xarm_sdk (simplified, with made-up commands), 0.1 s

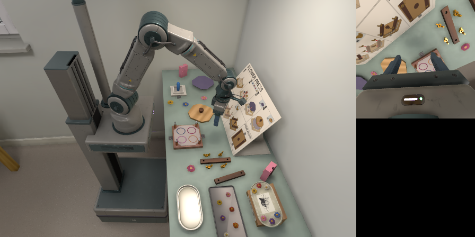R 513 -18 149, 0 0 -100, -42 -91 0, 78. Base. Camera 320 -740 891, -1 69 -72, 100 1 1
arm.set_servo_cartesian([512.9, -17.6, 148.5, 179.8, -0.1, -24.6])
arm.set_gripper_position(603)
base.move(0.0, 0.0, 0.0)

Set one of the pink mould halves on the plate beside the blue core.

arm.set_servo_cartesian([538.3, -66.8, 153.2, 179.7, -0.4, -28.1])
